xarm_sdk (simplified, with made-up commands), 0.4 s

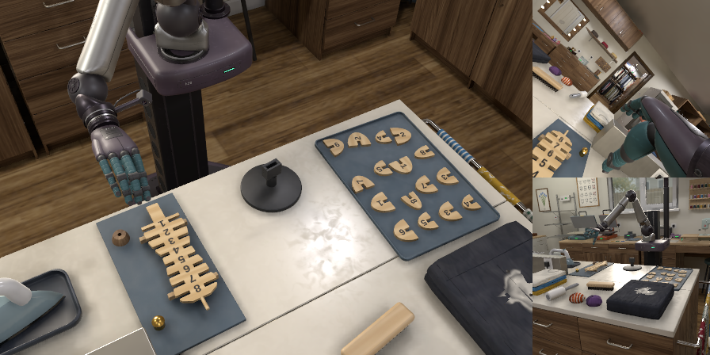R 548 -309 1112, 63 -11 -77, 78 8 63, 94, tips 15 -8 124, 21 101 126, 4 102 125, -13 102 122, -28 101 104. Base. Camera 1264 -445 1950, -57 33 -75, 49 87 1
arm.set_servo_cartesian([547.8, -308.5, 1112.4, 140.8, 7.9, 89.5])
arm.set_gripper_position(832)
arm.move_thumb(14.9, -7.6, 124.4)
arm.move_index(21.1, 101.2, 125.6)
arm.move_middle(4.0, 101.5, 125.3)
arm.move_ring(-12.5, 101.6, 121.7)
arm.move_little(-28.2, 101.3, 104.0)
base.move(0.0, 0.0, 0.0)

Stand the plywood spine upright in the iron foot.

arm.set_servo_cartesian([565.1, -290.3, 1075.7, 151.4, 18.2, 107.5])
arm.set_gripper_position(835)
arm.move_thumb(15.1, -8.0, 124.5)
arm.move_index(21.1, 101.4, 125.6)
arm.move_middle(3.9, 101.7, 125.3)
arm.move_little(-28.1, 101.3, 104.2)
